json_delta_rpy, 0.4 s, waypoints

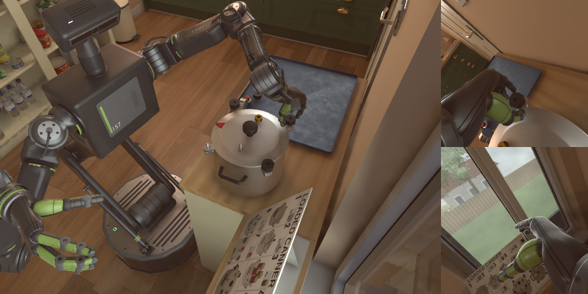R 477 -341 412, 69 68 -25, 72 -66 20, 96, tips 15 -12 123, 21 106 124, 4 106 125, -13 107 122, -28 104 102. L 550 276 194, 0 0 -100, -35 -94 0, 27, tips 15 -18 124, 15 -76 126, 6 -43 74, -10 -41 65, -21 -39 59. Base. Camera 815 -396 898, -41 50 -77, 80 60 -4

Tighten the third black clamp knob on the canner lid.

{"right": {"position": {"x": -0.2, "y": -0.3, "z": 0.1}, "index": {"index_x": 0.0, "index_y": -0.1, "index_z": 0.0}, "ring": {"ring_x": 0.0, "ring_y": -0.1, "ring_z": 0.0}}, "left": {"position": {"x": -1.7, "y": -1.4, "z": 1.0}, "rotation": {"roll": 0.3, "pitch": 0.3, "yaw": 18.7}, "thumb": {"thumb_x": -0.2, "thumb_y": -0.1, "thumb_z": 0.0}, "index": {"index_x": -0.8, "index_y": 0.1, "index_z": -0.1}, "middle": {"middle_x": 0.3, "middle_y": 0.2, "middle_z": -0.5}, "ring": {"ring_x": 0.0, "ring_y": -0.1, "ring_z": -0.6}, "little": {"little_x": 0.7, "little_y": 0.0, "little_z": -0.7}}}
